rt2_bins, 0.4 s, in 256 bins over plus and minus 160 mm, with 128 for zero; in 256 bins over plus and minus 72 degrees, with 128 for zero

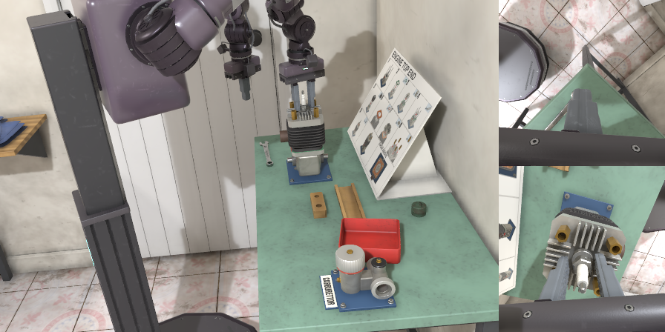R 469 10 208, 0 0 -100, -100 8 0, 31. L 427 321 151, 0 0 -100, 97 25 0, 0. Base. Camera -166 -1191 755, 31 83 -47, 91 -41 -11

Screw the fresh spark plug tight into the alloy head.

0 128 128 128 128 128 210 184 128 128 128 128 128 128 254 128 128 128
